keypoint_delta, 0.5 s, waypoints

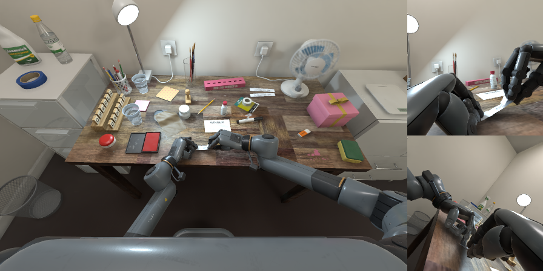R 36 594 360, -59 79 19, -75 -62 25, 0, tips 16 40 125, 24 53 126, 6 51 126, -13 42 60. L -39 624 382, 63 64 45, 4 55 -83, 0, tips 24 -44 81, 23 -41 121, 6 -44 75, -13 -40 67. Base. Head 0 55. Camera 633, 0 82 58, 100 0 0

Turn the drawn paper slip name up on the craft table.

R501500500t501511496i499494498m500495498r500500500 L499498497498502500498502500t500500499i499507496m500500500r500500500 B500500500
